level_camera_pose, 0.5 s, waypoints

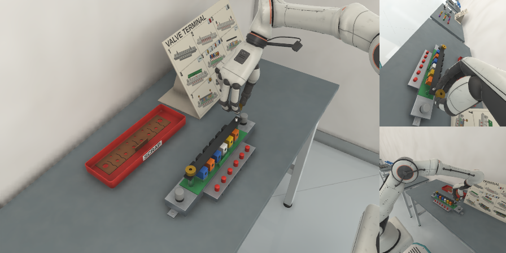R 145 743 872, -1 100 2, -72 1 -70, 20, tips 21 44 176, 33 84 178, 9 87 178, -14 60 80, -31 59 73. Base. Camera 1695, -1 69 72, 100 1 0
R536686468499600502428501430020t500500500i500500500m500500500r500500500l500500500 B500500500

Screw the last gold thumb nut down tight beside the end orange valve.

R536688462500600500443500418006t502511497i499493498m500497499l501500501
